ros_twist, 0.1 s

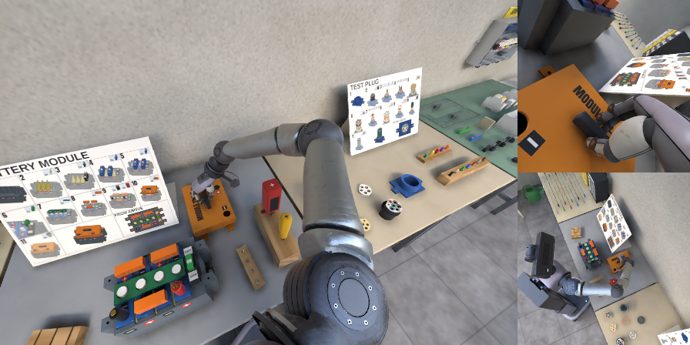R 506 -237 49, 0 0 -100, 42 91 0, 10, tips 13 26 104, 20 48 105, 5 49 105, -8 34 50. Base. Head -48 49. Camera 103 -61 643, 44 -49 -75, -75 -66 0

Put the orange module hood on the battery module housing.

twist: {linear: {x: 0.000, y: -0.001, z: 0.096}, angular: {x: 0.00, y: 0.00, z: 0.00}}
gripper: {position: 0.000}
thumb: {thumb_x: 0.000, thumb_y: 0.000, thumb_z: 0.000}
index: {index_x: 0.000, index_y: 0.000, index_z: 0.000}
middle: {middle_x: 0.000, middle_y: 0.000, middle_z: 0.000}
ring: {ring_x: 0.000, ring_y: 0.010, ring_z: -0.010}
cmd_vel: {linear: {x: 0.000, y: 0.000}, angular: {z: 0.00}}
head: {pan: 0.00, tilt: 0.00}
